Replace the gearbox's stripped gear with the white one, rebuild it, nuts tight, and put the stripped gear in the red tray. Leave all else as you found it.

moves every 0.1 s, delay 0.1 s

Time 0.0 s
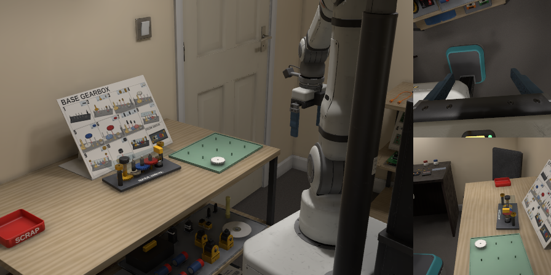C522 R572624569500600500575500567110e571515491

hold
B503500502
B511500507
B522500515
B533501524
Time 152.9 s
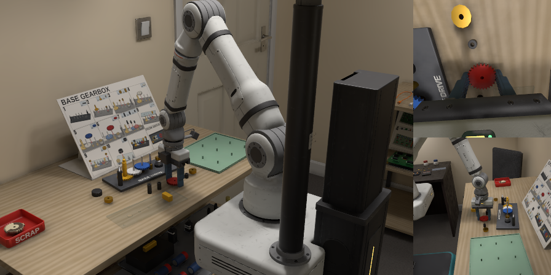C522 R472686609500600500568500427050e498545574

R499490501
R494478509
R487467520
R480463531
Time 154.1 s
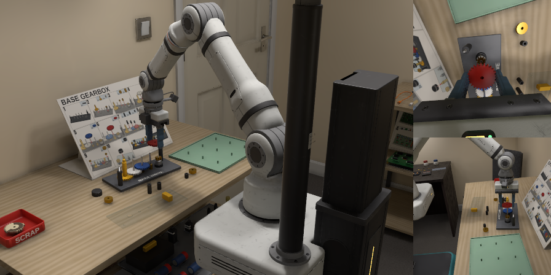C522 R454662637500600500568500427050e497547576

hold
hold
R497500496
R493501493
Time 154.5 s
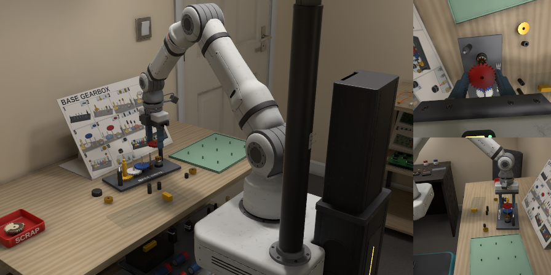C522 R454663637500600500568500427050e497548576

R489502490
R489503490
R492506493
R497510497
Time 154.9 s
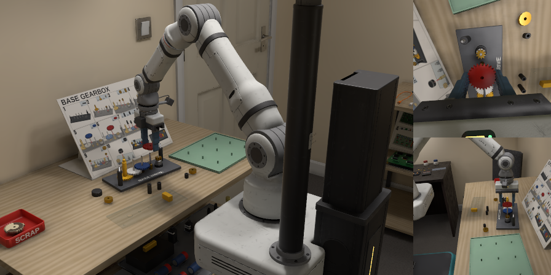C522 R450664633500600500568500427050e495548575

R500511500
R501508500
R500504500
R500502500
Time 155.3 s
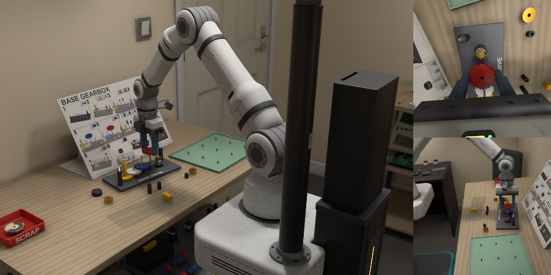C522 R450668632500600500568500427050e494550576

hold
hold
R500506500
R500512500
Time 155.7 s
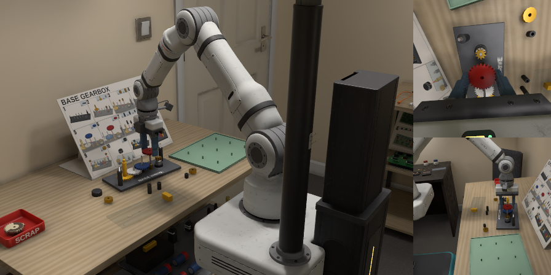C522 R450669632500600500568500427050e493550576

R500519500
R500521500
R500517500
R500510500
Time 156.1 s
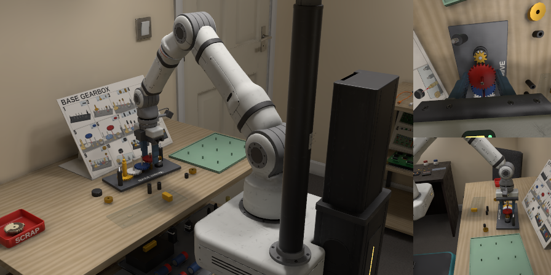C522 R450677632500600500568500427050e492554578

hold
R500502500
R500501500
hold
R500501500500500500510
hold
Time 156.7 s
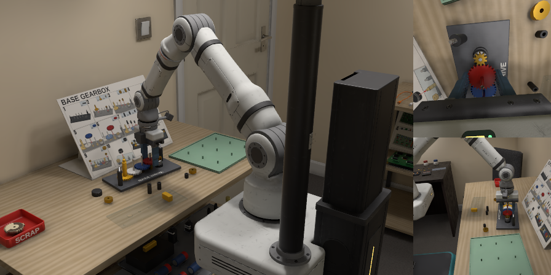C522 R450678632500600500568500427050e491555579

hold
hold
R500498500
R500489500
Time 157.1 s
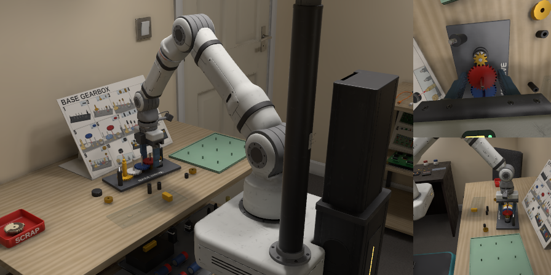C522 R450678632500600500568500427060e491555579

R500478500
R501467500
R501464497500500500467
R501472482
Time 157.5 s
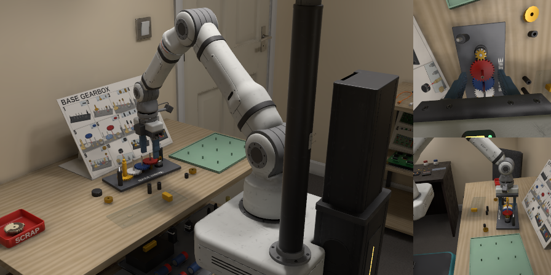C522 R450668632500600500568500427060e493551577

R502485464
R503498452
R504507447
R504511445
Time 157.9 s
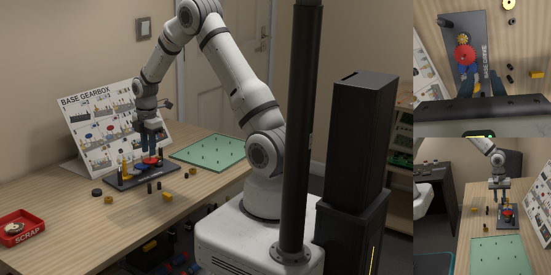C522 R451664617500600500568500427027e496542568

R504513446
R504519454
R503525466
R501521482
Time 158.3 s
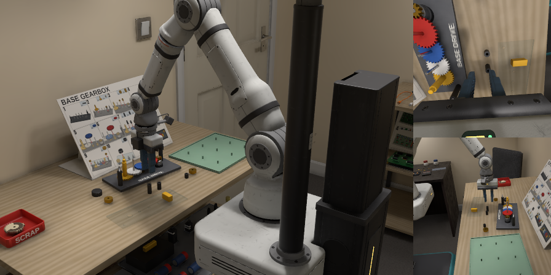C522 R452670597500600500568500427027e494537559

R500512494
hold
R501501500
R500500500
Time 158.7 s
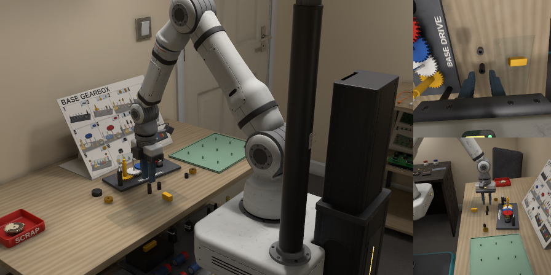C522 R452675594500600500568500427027e491539559

hold
hold
R500504500
R501509500
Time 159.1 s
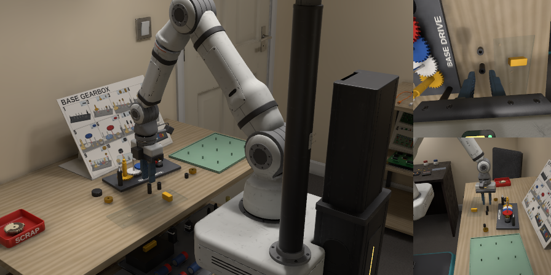C522 R452675594500600500568500427027e491539559

R501515500
R500517500
R500514500
R500509501
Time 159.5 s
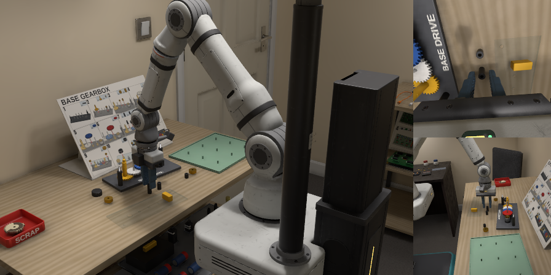C522 R452681594500600500568500426027e489543562

R501504500
R500501500
hold
R500500500500500500473
hold
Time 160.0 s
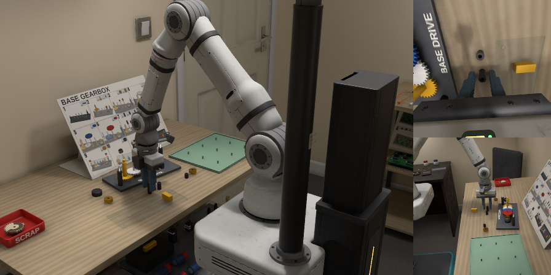C522 R452683594500600500568500427027e487544563

hold
hold
hold
hold
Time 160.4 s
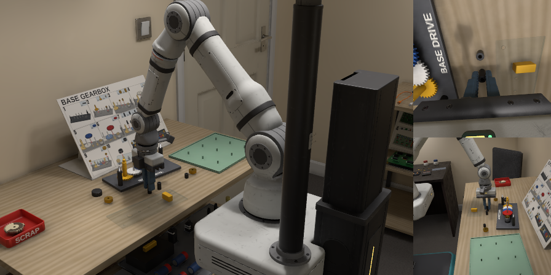C522 R453683594500600500568500427013e487544563

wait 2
R497494505
R494488511
R489478520
R485471527
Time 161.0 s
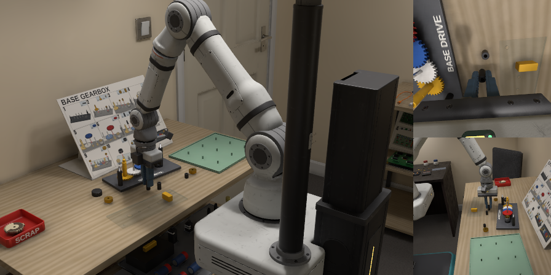C522 R451680597500600500568500427013e488544563

R483466531
R483465532
R483465532
R483467531
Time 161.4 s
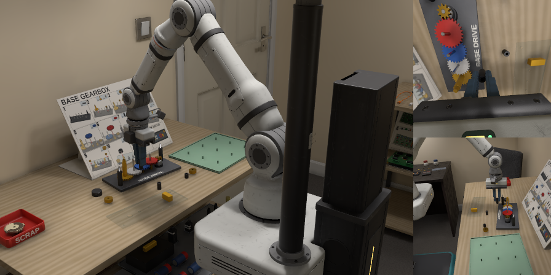C522 R444666610500600500568500427013e491542564

R484479528
R487493524
R493503514
R497505505
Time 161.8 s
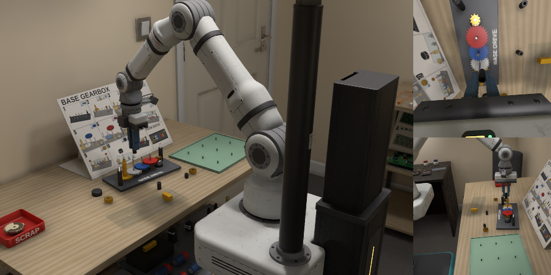C522 R438659621500600500568500427013e490545567

R500504499
hold
hold
hold
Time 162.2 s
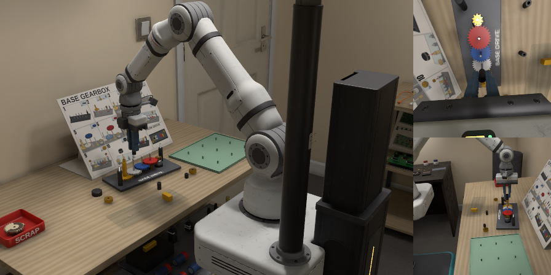C522 R438660621500600500568500427013e490546568

R498504498
R496509497
R497510497
R499507499
R501506500
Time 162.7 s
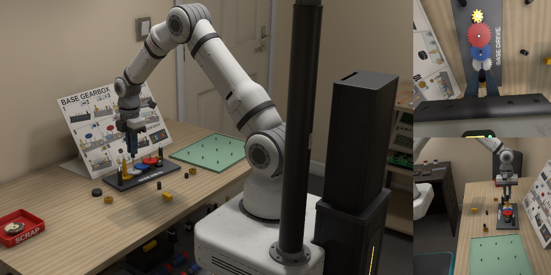C522 R436663620500600500568500427013e488547568

R500506500
R500505500
hold
hold
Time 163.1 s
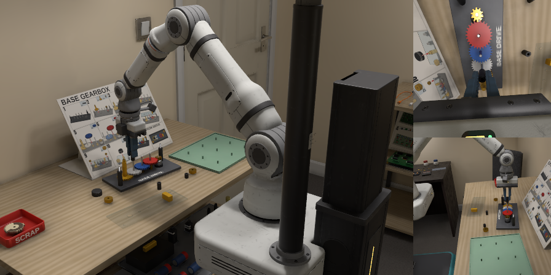C522 R436665620500600500568500427013e487548569

hold
R500506500
R500513500
R500520500
R500522500
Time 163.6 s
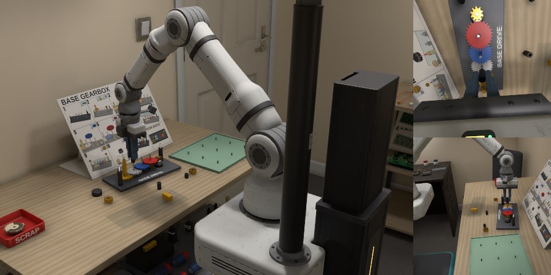C522 R436668620500600500568500427013e487550570

R500517500
R500510500
R500504500
hold
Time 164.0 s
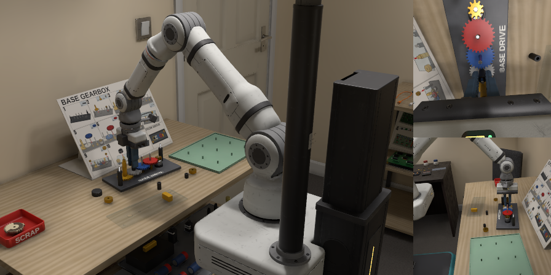C522 R436675620500600500568500427013e485553572

hold
R500501500500500500510
hold
hold
hold
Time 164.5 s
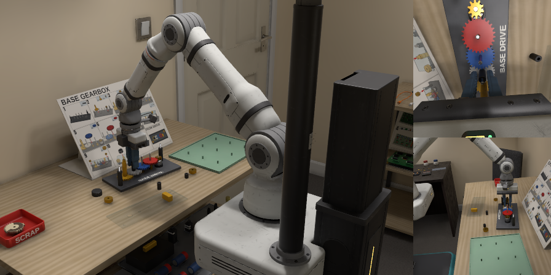C522 R436676620500600500568500427023e484554572

R501494499
R501484500
R500472500
R500464500
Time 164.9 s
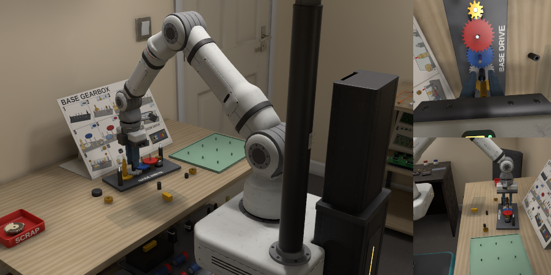C522 R437673620500600500568500427023e485552571

R506470494500500500504
R518487485
R528507477
R533520473
